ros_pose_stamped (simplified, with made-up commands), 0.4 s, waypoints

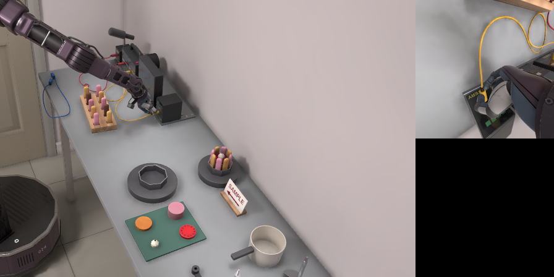R 425 -571 46, 39 -70 -60, 30 71 -64, 6, tips 17 25 91, 17 49 92, 5 37 53, -8 36 47, -18 35 43. Base. Camera -885 -1508 1295, 68 35 -64, 54 -84 11
pose: {position: {x: 0.4247, y: -0.5715, z: 0.0455}, orientation: {x: 0.064, y: 0.891, z: -0.376, w: 0.247}}
gripper: {position: 0.0060}
thumb: {thumb_x: 0.0168, thumb_y: 0.0248, thumb_z: 0.0907}
index: {index_x: 0.0167, index_y: 0.0495, index_z: 0.0917}
middle: {middle_x: 0.0054, middle_y: 0.0374, middle_z: 0.0526}
ring: {ring_x: -0.0082, ring_y: 0.0360, ring_z: 0.0470}
little: {little_x: -0.0184, little_y: 0.0352, little_z: 0.0430}
base: {forward: 0.0000, left: 0.0000, turn_left: 0.000}

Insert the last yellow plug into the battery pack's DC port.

pose: {position: {x: 0.4231, y: -0.5708, z: 0.0466}, orientation: {x: 0.064, y: 0.891, z: -0.376, w: 0.247}}
gripper: {position: 0.0108}
thumb: {thumb_x: 0.0151, thumb_y: 0.0227, thumb_z: 0.0909}
index: {index_x: 0.0147, index_y: 0.0565, index_z: 0.0917}
middle: {middle_x: 0.0054, middle_y: 0.0361, middle_z: 0.0600}
ring: {ring_x: -0.0081, ring_y: 0.0342, ring_z: 0.0536}
little: {little_x: -0.0185, little_y: 0.0344, little_z: 0.0474}
base: {forward: 0.0000, left: 0.0000, turn_left: -0.001}
